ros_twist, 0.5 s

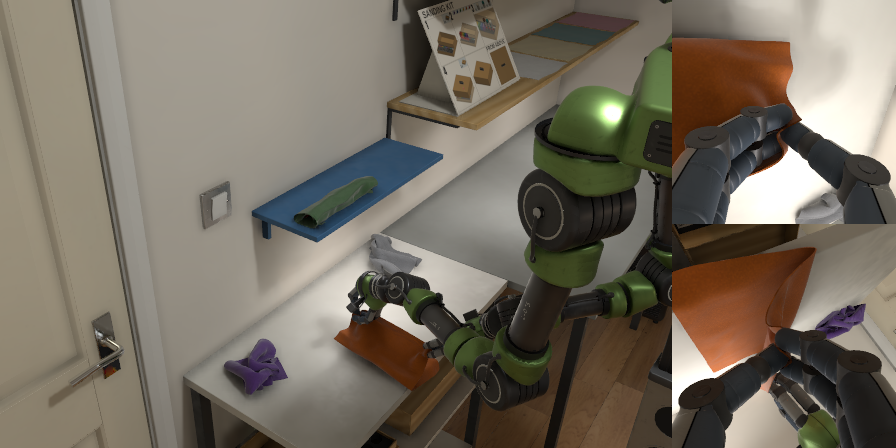R 401 7 76, 69 46 -56, -22 87 44, 0, tips 0 -5 146, 12 3 147, -12 3 147. L 610 18 79, 44 -14 -89, 89 -8 46, 0, tips 0 5 146, 12 -3 147, -12 -5 148. Camera -189 1071 1093, 55 -67 -50, -76 -64 1

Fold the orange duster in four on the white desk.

right_twist: {linear: {x: 0.003, y: -0.034, z: -0.033}, angular: {x: -0.01, y: 0.01, z: -0.03}}
right_gripper: {position: 0.000}
right_thumb: {thumb_x: 0.000, thumb_y: 0.000, thumb_z: 0.000}
right_index: {index_x: 0.000, index_y: 0.000, index_z: 0.000}
right_middle: {middle_x: 0.000, middle_y: 0.000, middle_z: 0.000}
left_twist: {linear: {x: 0.003, y: -0.038, z: -0.033}, angular: {x: 0.10, y: 0.00, z: -0.06}}
left_gripper: {position: 0.000}
left_thumb: {thumb_x: 0.000, thumb_y: 0.000, thumb_z: 0.000}
left_index: {index_x: 0.000, index_y: 0.000, index_z: 0.000}
left_middle: {middle_x: 0.000, middle_y: 0.000, middle_z: 0.000}
